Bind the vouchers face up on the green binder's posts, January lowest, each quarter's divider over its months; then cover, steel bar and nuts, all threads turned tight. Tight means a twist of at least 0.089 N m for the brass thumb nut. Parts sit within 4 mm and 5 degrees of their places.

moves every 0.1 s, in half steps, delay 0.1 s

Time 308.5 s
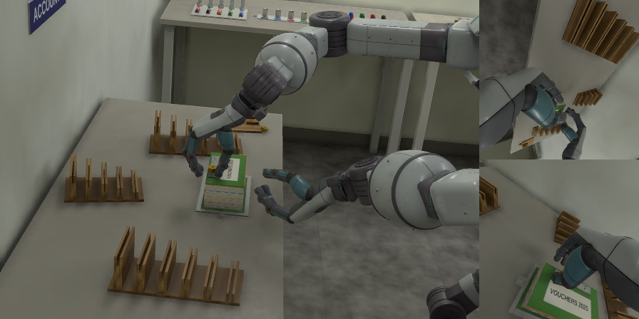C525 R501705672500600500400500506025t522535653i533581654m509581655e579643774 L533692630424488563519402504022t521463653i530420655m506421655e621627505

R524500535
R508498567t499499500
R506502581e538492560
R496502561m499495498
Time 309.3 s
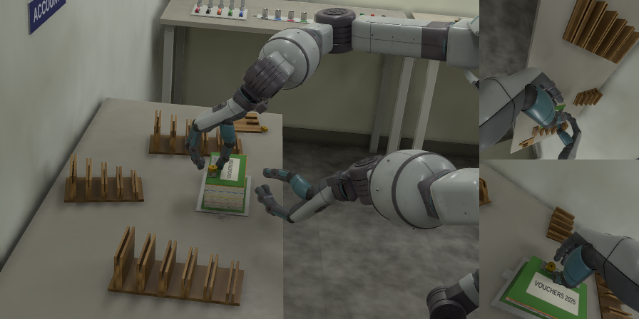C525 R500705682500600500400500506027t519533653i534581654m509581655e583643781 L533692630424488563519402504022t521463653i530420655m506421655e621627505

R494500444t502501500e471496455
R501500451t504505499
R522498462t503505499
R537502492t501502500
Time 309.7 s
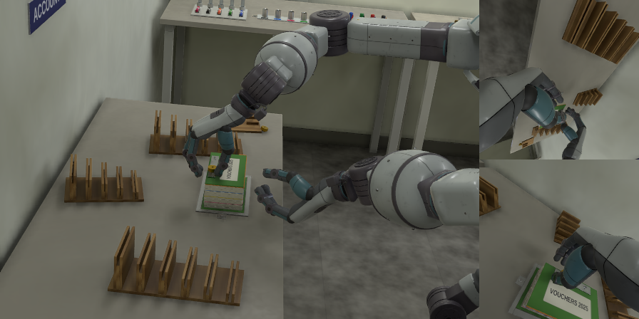C525 R501705672500600500400500506026t521535653i534581655m509581655e579643774 L533692630424488563519402504022t521463653i530420655m506421655e621627505

R524500535
R509498566t500499500e533494553
R506500581m499497499e538490560
R496500561m499495498
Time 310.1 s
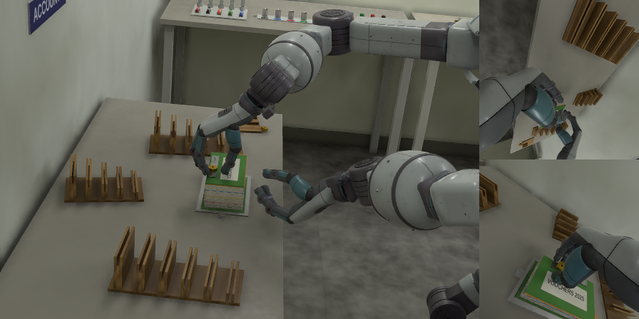C525 R505704682499600500400499506028t522535653i535585655m509582655e584642783 L533692630424488563519402504022t521463653i530420655m506421655e621627505

R471502526m500499499
R464500484
R480502459
R494502447
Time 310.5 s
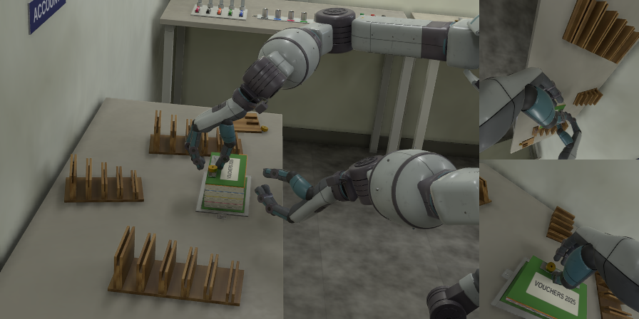C525 R500705682500600500400500506028t520533653i534581655m509581654e583643781 L533692630424488563519402504022t521463653i530420655m506421655e621627505

R494500444e471498455
R501500451t503505500
R524500463t502505500
R537500492t500502500
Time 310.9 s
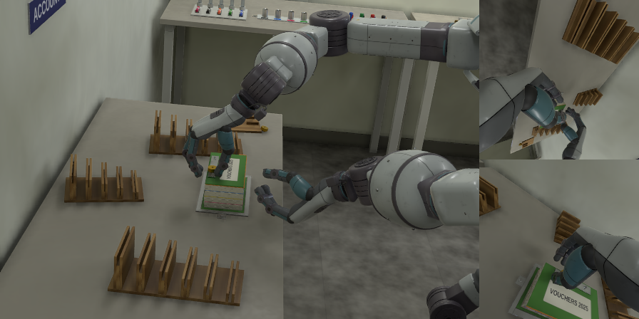C525 R501705672500600500400500506026t522535653i534581655m509581654e579643774 L533692630424488563519402504022t521463653i530420655m506421655e621627505

R524498535
R509498566t499499500e533494553
R506502581e538490560
R496502561m499495499
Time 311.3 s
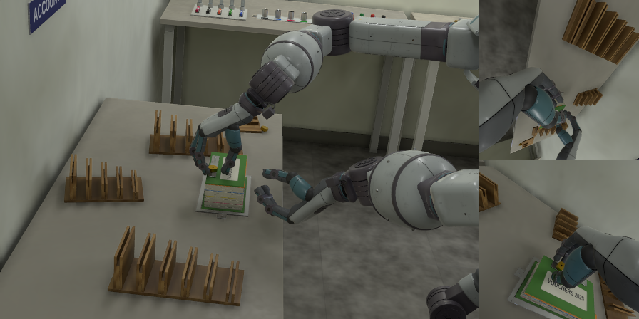C525 R505705682500600500400499506028t521535653i535585655m509582655e584642783 L533692630424488563519402504022t521463653i530420655m506421655e621627505

R471502526m500499500
R464500484
R480500459
R494502447
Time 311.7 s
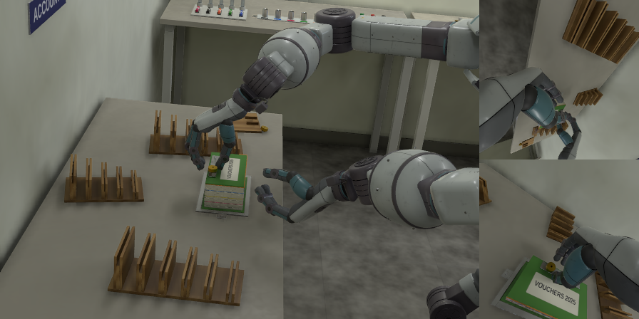C525 R500705682500600500400500506027t519534653i534581655m509581654e583643781 L533692630424488563519402504022t521463653i530420655m506421655e621627505

R494500444e473498459
R501500451t504505500
R524498463t503505499
R536500491t501502500
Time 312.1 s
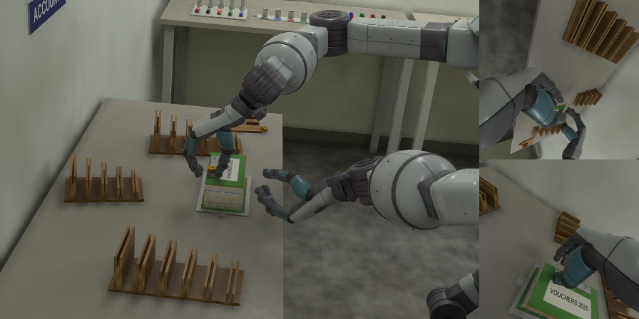C525 R501705672500600500400500506026t522535653i534581655m509581654e579643774 L533692630424488563519402504022t521463653i530420655m506421655e621627505

R524498535
R509500566t499499500e533494553
R506502581e538490560
R496502561m499495499
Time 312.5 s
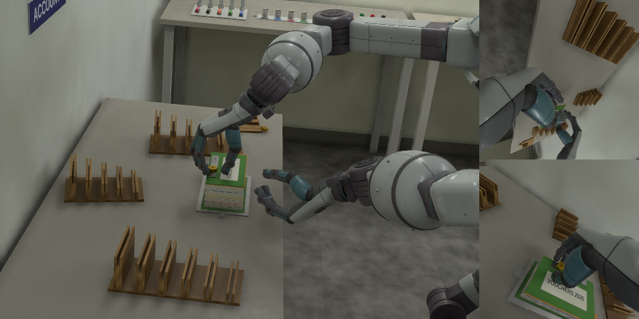C525 R505705682500600500400499506028t521535653i535585655m509582655e584642782 L533692630424488563519402504022t521463653i530420655m506421655e621627505

R471502526
R466500485m499500500
R480500459m500501500
R494500447
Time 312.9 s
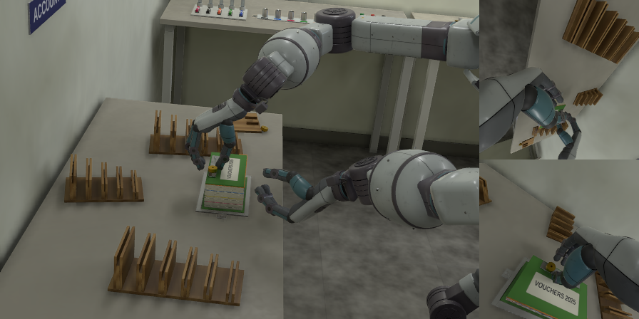C525 R500705682500600500400500506027t519534653i534581655m509581655e583643781 L533692630424488563519402504022t521463653i530420655m506421655e621627505

R494500444e471498455
R490500456t504504500
R490500476t503505500
Rt501502500
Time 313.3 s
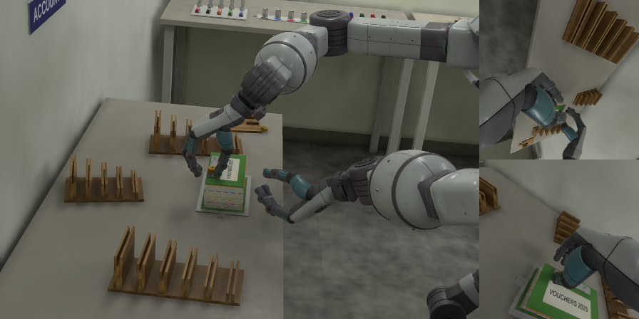C525 R499705674500600500400500506027t521534653i534581655m509582655e579643775 L533692630424488563519402504022t521463653i530420655m506421655e621627505

hold
Rt499499500
hold
hold
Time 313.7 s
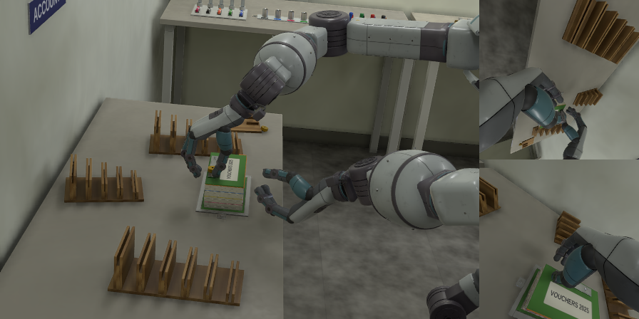C525 R499705674500600500400500506026t521535653i534581655m509582655e579643774 L533692630424488563519402504022t521463653i530420655m506421655e621627505

R521500491
R541500488
R537500514
R515500550e526494543
